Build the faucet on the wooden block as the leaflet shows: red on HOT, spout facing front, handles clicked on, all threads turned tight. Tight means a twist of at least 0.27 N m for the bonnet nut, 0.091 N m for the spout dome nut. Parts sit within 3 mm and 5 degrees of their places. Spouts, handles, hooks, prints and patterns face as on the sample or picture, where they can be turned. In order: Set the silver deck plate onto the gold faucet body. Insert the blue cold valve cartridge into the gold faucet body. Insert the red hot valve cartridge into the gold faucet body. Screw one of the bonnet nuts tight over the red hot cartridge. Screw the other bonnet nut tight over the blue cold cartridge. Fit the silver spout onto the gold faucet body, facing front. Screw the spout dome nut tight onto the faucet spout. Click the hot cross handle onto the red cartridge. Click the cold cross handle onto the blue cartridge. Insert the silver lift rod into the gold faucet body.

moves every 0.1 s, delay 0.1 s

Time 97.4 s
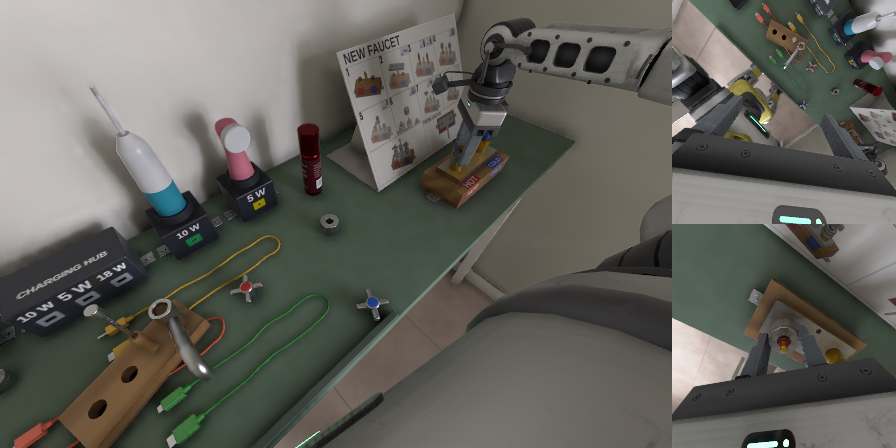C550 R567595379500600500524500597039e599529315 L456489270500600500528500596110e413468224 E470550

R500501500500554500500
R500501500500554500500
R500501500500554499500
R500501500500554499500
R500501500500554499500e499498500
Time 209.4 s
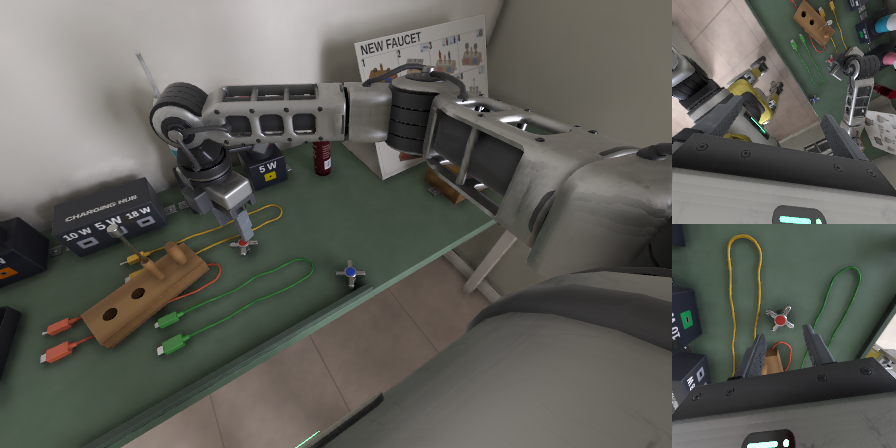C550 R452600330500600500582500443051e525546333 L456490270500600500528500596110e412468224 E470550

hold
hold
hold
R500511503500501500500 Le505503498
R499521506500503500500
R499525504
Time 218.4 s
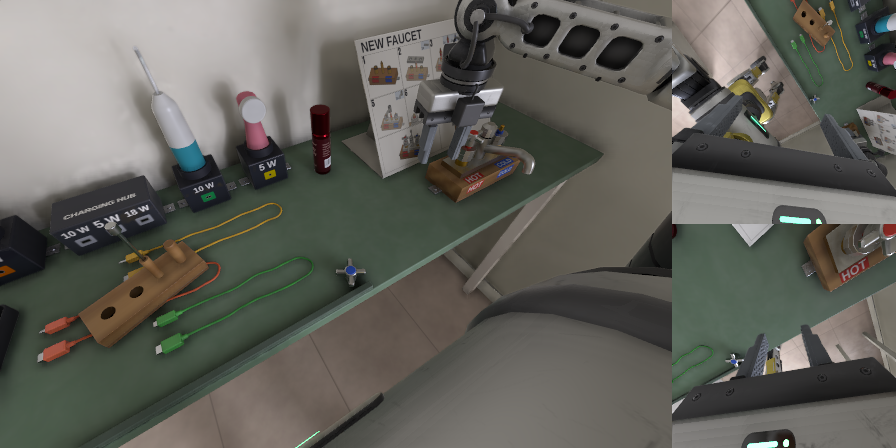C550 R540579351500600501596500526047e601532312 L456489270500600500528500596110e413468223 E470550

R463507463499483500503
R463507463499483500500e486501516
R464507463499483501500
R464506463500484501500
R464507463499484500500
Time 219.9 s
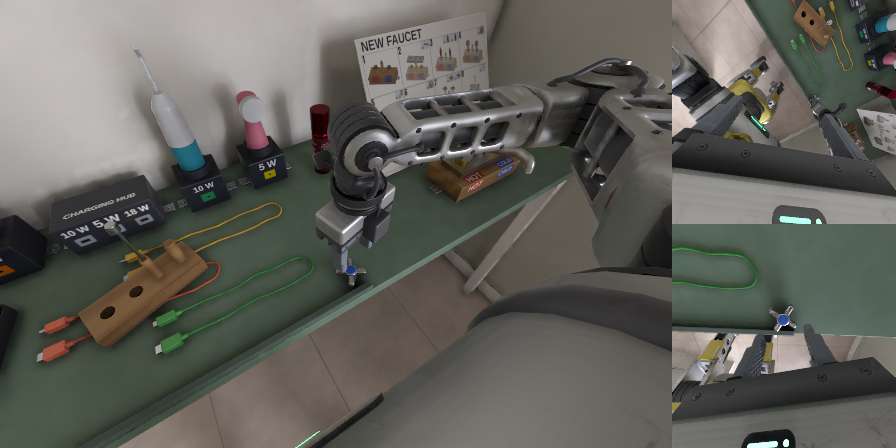C550 R505598315500600500568500573053e576543330 L456488270500600500528500596110e413468223 E470550

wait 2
R499509501
R498519502501500501500e499505499
R498524501e498507499
R499524501e498508499
R499524500
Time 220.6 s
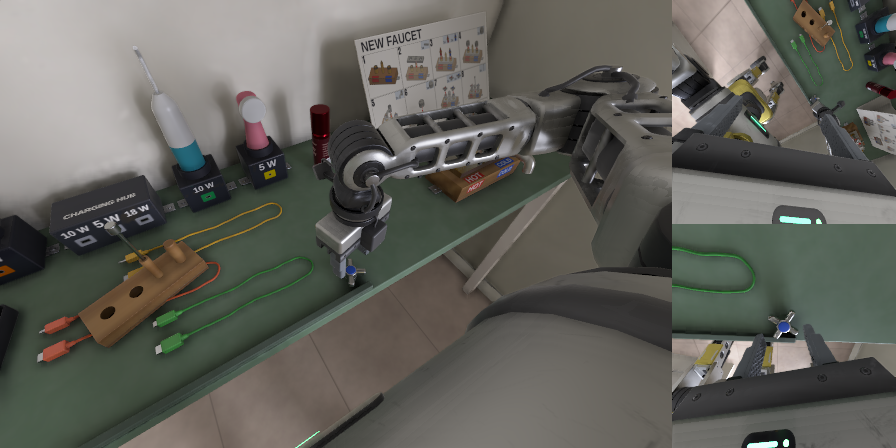C550 R505607315500600500568500573053e575545329 L456488270500600500528500596110e413468223 E470550

R500521500
R500515500
R500508501
R500504500
hold
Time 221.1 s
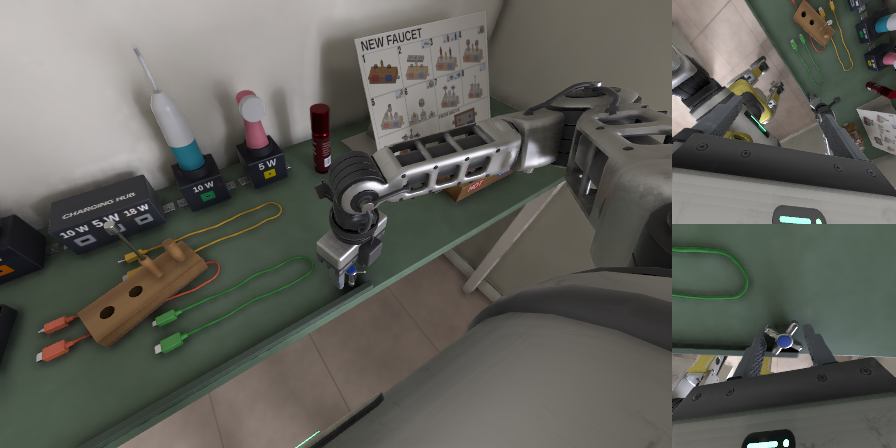C550 R504613315499600500568500573053e575548329 L456488270500600500528500596110e413468223 E470550

R500500500
R500499500500500500460
R500499500500500500460
R500500500500500500460
R500500501500500500490
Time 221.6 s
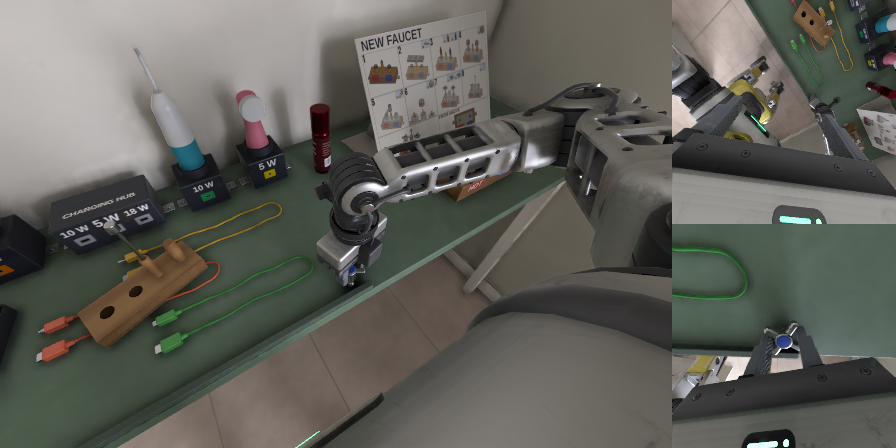C550 R504614315499600500568500573033e575548329 L456488270500600500528500596110e413468223 E470550

R500500500500500500490
R500500500500500500490
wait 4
R501485501
R504470504500499500500
R514463513500498500500
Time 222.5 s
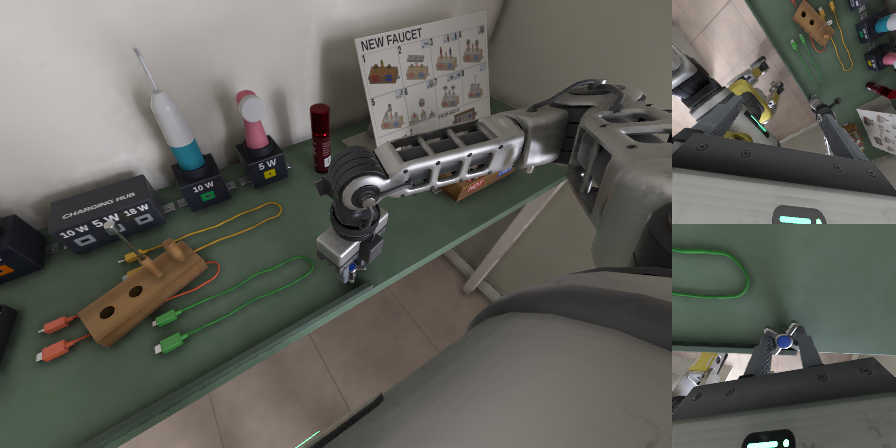C550 R505607316499600501567500574033e576546329 L456488270500600500528500596110e413468223 E470550

R525463522500496500500
R532466528500495500500
R534470530500494500500
R535472532500494499500
R535473533500494499500
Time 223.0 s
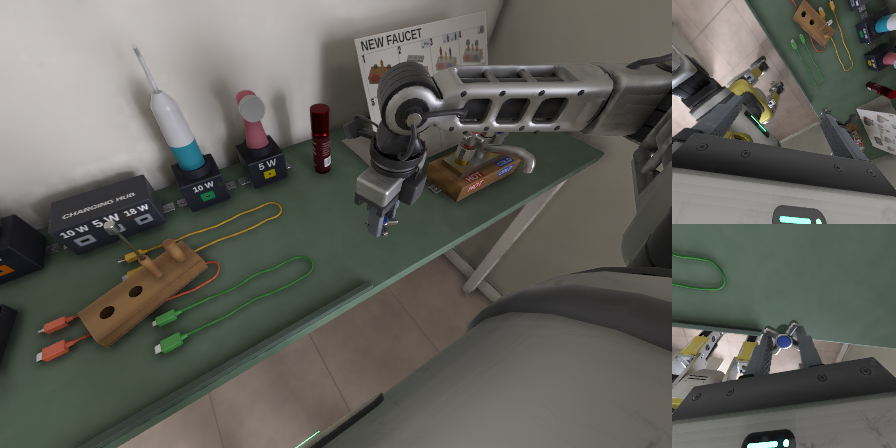C550 R523588332500600501560500580033e593535320 L456488270500600500528500596110e413468223 E470550

R536473533500494500500
R536474533500494500500
R536476533500494500500
R537478534500494500500
R538480535500493500500
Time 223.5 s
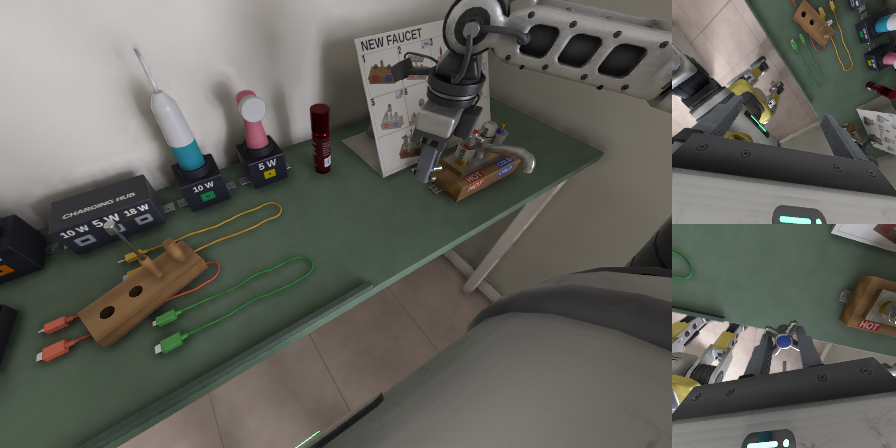C550 R541576348499600500551500586033e602531311 L456488270500600500528500596110e413468223 E470550

R539482536500493499500
R539485536501493499500
R539487536501493500500
R540490537501493500500
R540493538501493499500
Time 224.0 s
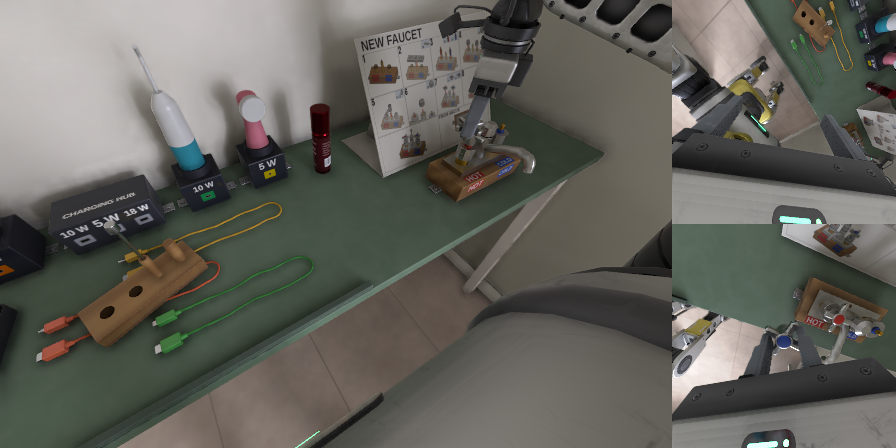C550 R562568368499600500540500592033e603530310 L456488270500600500528500596110e413468223 E470550

R541496538501493499500e491498510
R541499538500493499500e488496514 Le499499500
R540499538501493499500
R539500538501493499500
R534504533501494500500
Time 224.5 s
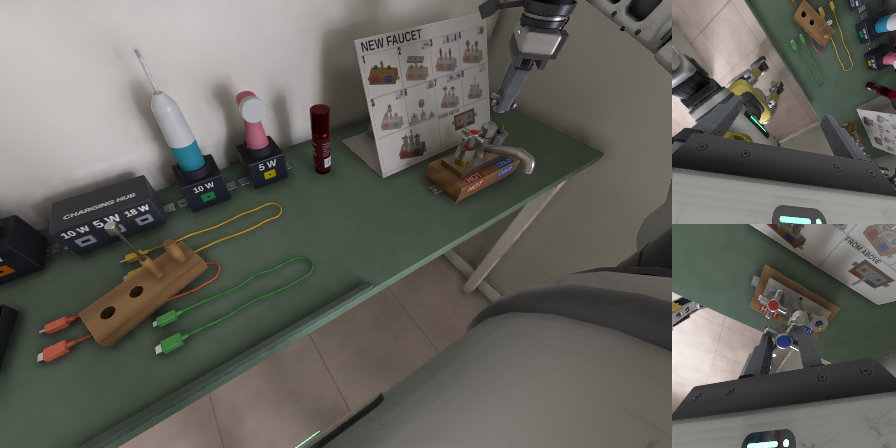C550 R584568388499600500529500596033e595529318 L456488270500600500528500596110e413468223 E470550

R529509528501495499500
R523514523501496499500
R513523514
R505527507501499499500
R502520503
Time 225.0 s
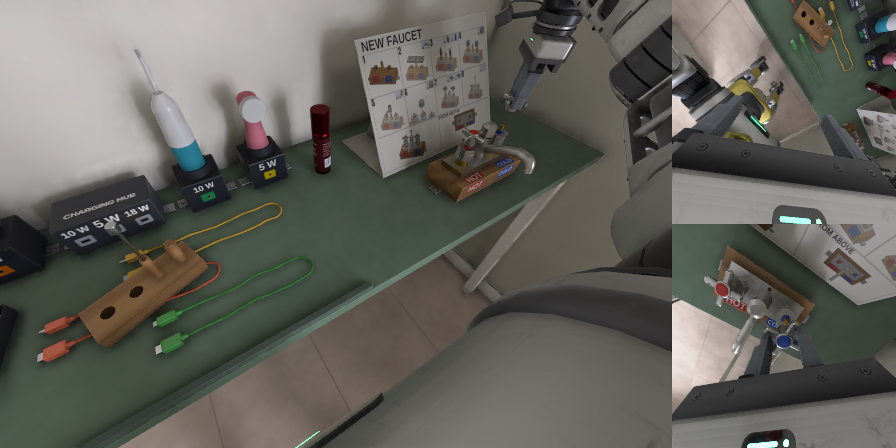C550 R594578397499600500523500597033e585530326 L456488270500600500528500596110e413468223 E470550

R500509501
hold
R499501500
hold
hold
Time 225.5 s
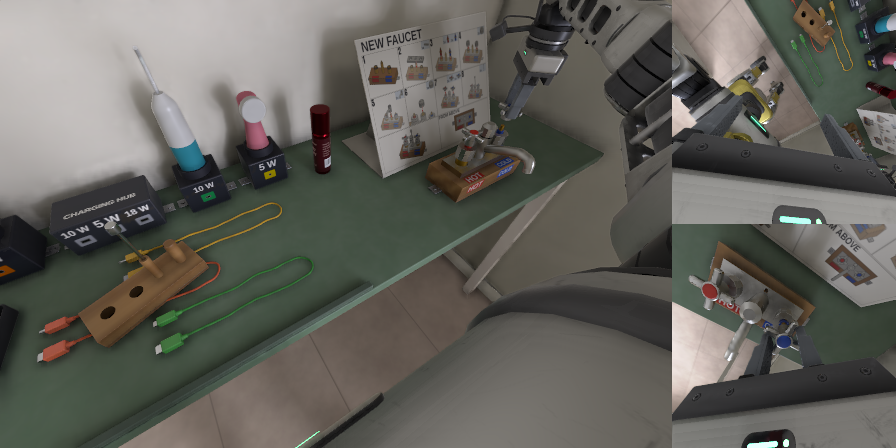C550 R594580397499600501523500597033e585531326 L456488270500600500528500596110e413468223 E470550

hold
R501504500
R501508500
R501510500
R500510500
R500511500
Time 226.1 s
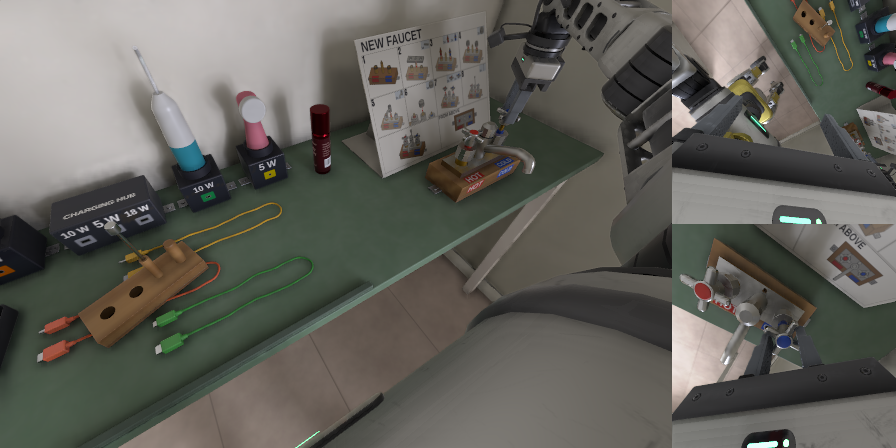C550 R594584397499600500523500597033e585532326 L456488270500600500528500596110e413468223 E470550

R500511500
R500511501
R500509501
R500508501
hold
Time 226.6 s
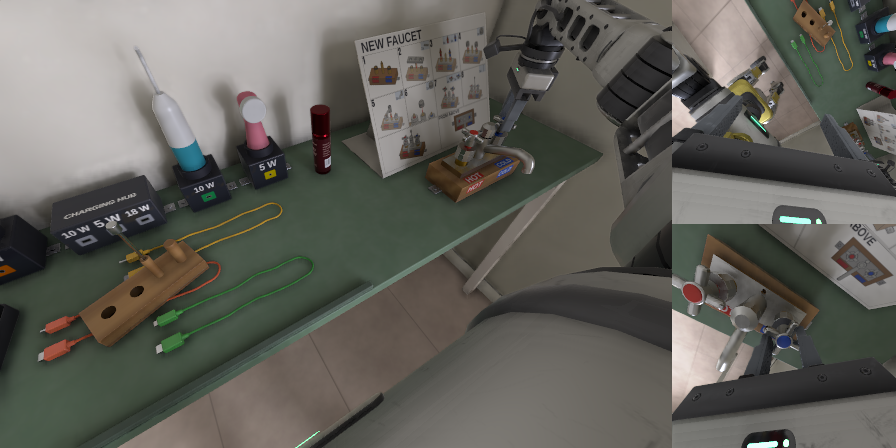C550 R594587398500600500523500597033e585534326 L456489270500600500528500596110e413468224 E470550

hold
R501504501
R501501501
R500500501
R500500501500501500510
hold
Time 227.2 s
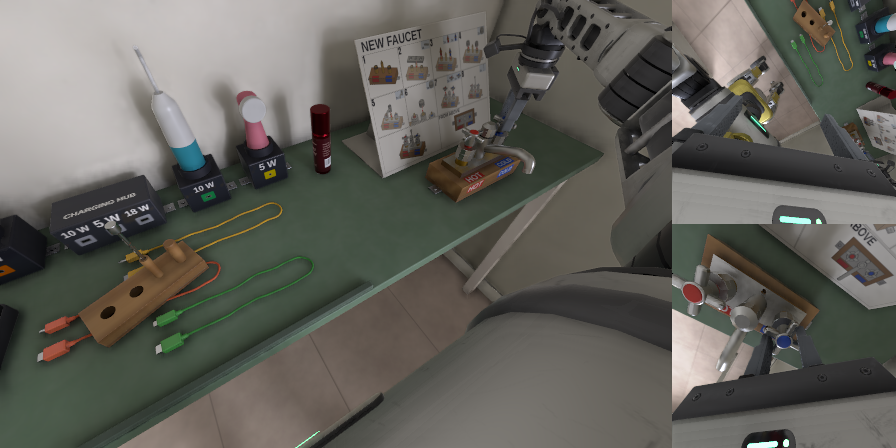C550 R594587397500600500523500597033e585534326 L456488270500600500528500596110e413468223 E470550

hold
hold
R500497500
R500484500
R497472499
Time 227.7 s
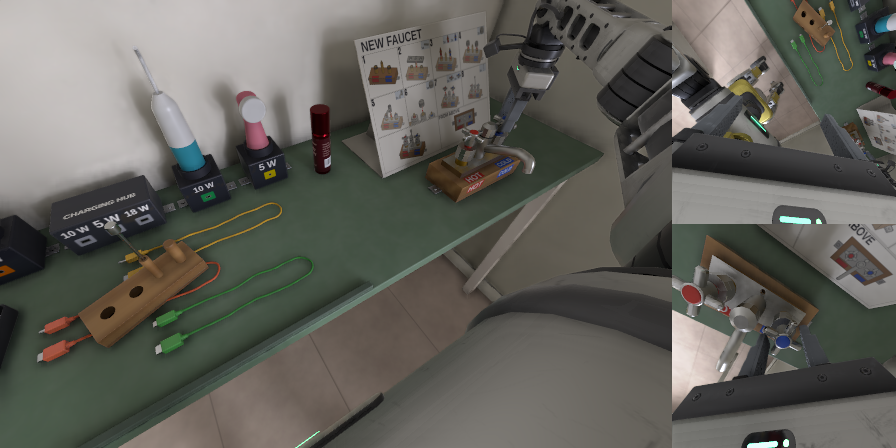C550 R594586397500600500524500597043e585533326 L456488270500600500528500596110e413468223 E470550

R485467492
R471470485
R460480480
R453489477
R451494476
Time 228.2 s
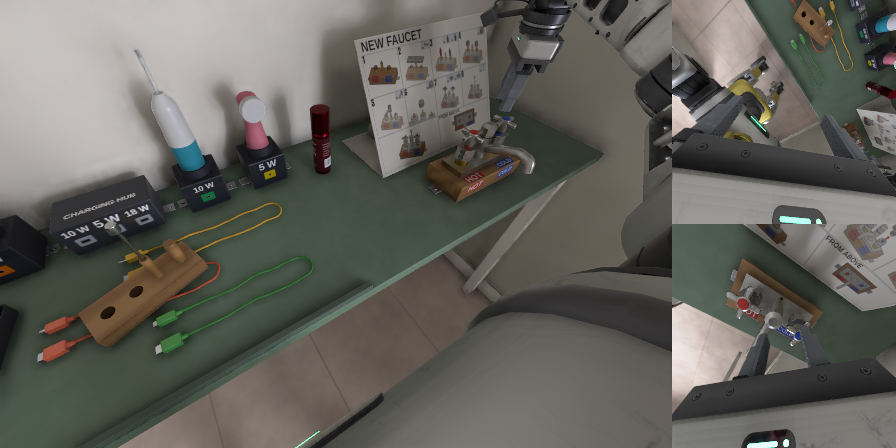C550 R581571391500600501524499597043e593530320 L456488270500600500528500596110e413468223 E470550

R450495476499500501497
R450495476
R450495476
R450494476
R450494476e492498508
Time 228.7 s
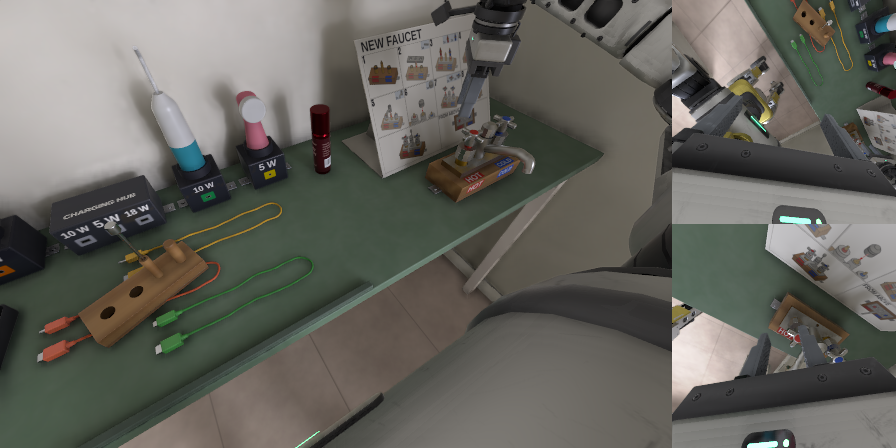C550 R552568377500600501524499597040e593531320 L456488270500600500528500596110e413468223 E470550

R450494476e489498510
R451494477e485499512
R451494477e480500514
R451494477e477499516
R451494476e473498516
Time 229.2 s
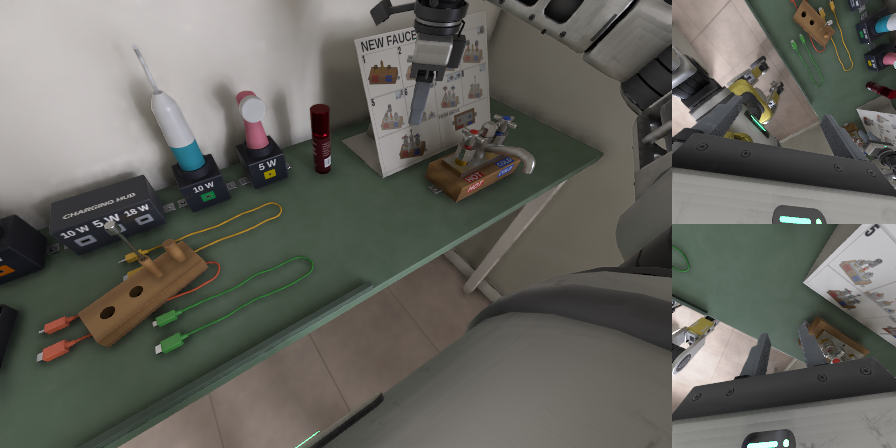C550 R528565365500600500524500597040e584530326 L456488270500600500528500596110e413468223 E470550

R451494477500499500500e470497515
R451494477e468493515
R451494476e467487513
R451494476e466481511
R451493477500501500497e462484510
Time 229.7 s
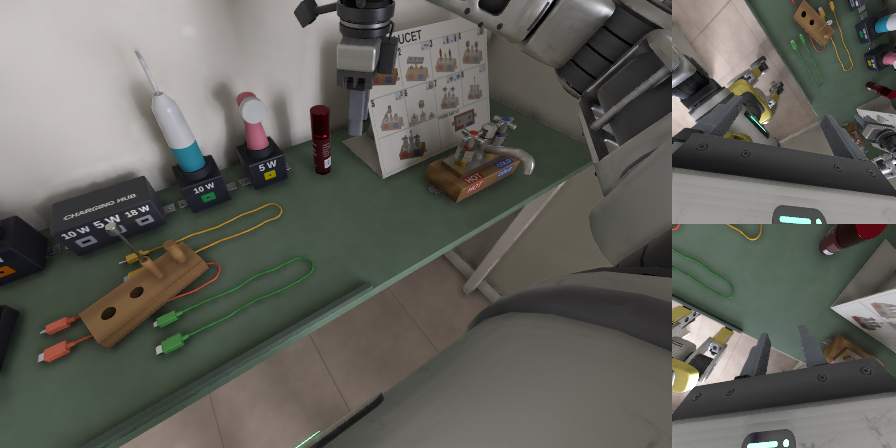C550 R502561352500600500523500597040e567525334 L456488270500600500528500596110e413468223 E470550

R451493477500501500497e457490509
R451494477e457491506
R451494477e457484502
R451493477e456483499
R451493477e454487496
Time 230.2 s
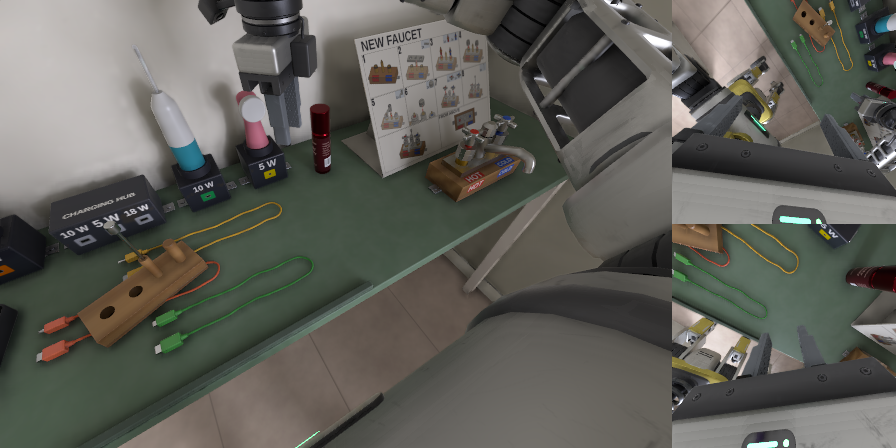C550 R473557338501600500524499597037e543517336 L456488270500600500528500596110e413468223 E470550

R451494477
R451494477
R451493477
R451494476
R451494476
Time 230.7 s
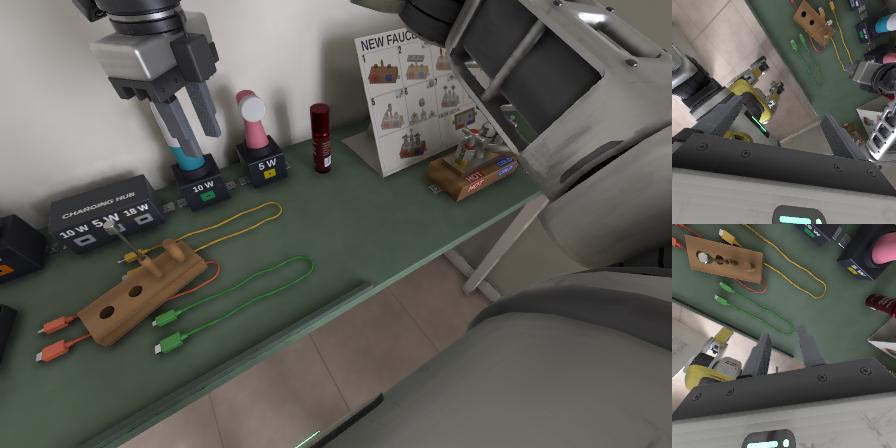C550 R449554327501600500524500597037e517513329 L456488270500600500528500596110e413468223 E470550

R451494477
R452495478
R454502478
R459510481
R474522488
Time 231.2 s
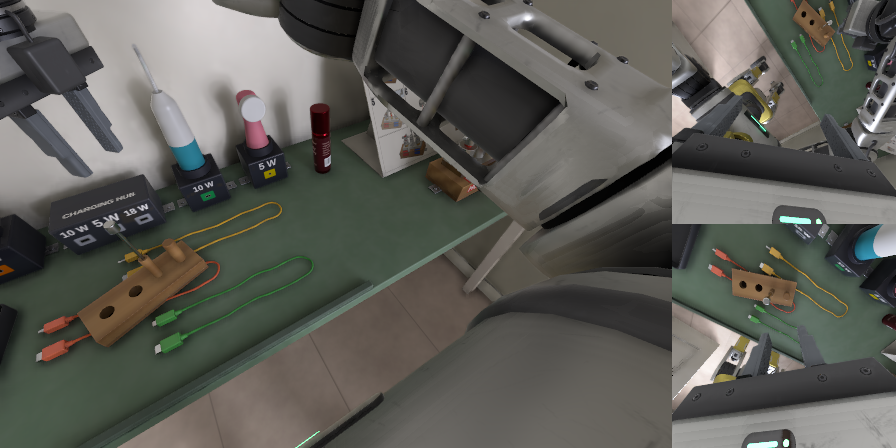C550 R424553314501600500524500597037e493512312 L456488270500600500528500596110e413468223 E470550

R490528496
R499521501
R500510501
R500504500
hold
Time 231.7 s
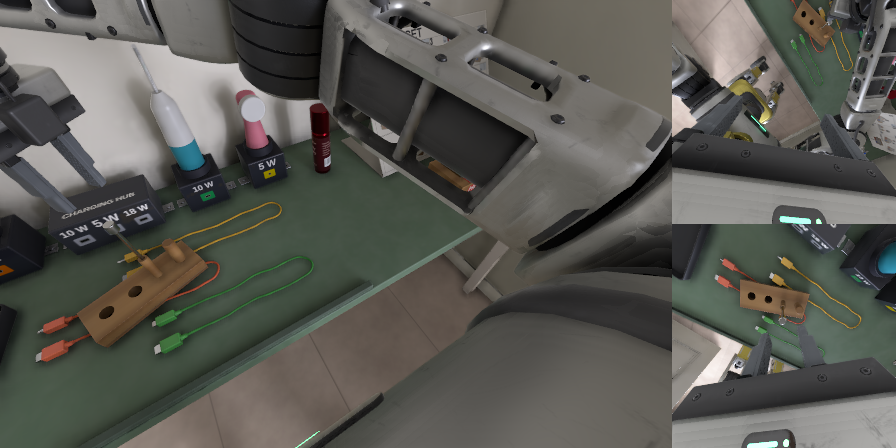C550 R419562312500600500524500597037e491517312 L456488270500600500528500596110e413468223 E470550

hold
hold
hold
R499509500
R499518499500499500500
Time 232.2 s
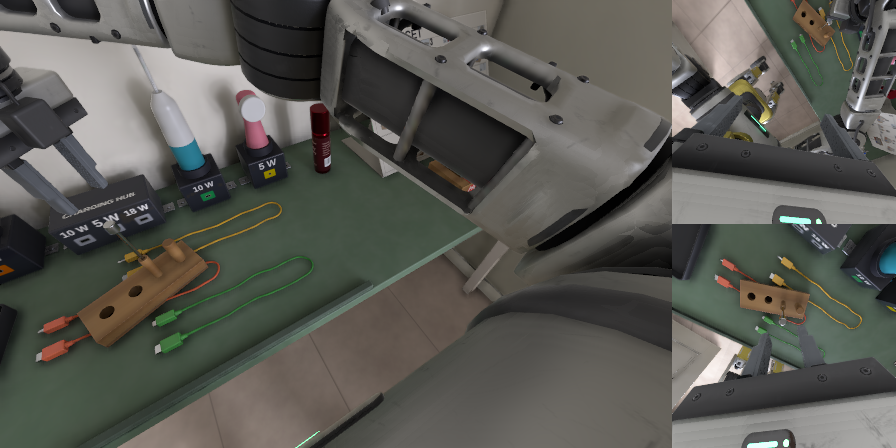C550 R419563312500600500524500597037e491518312 L456488270500600500528500596110e413468223 E470550

R500523499
R500524500
R500523500
R500521500
R500515500
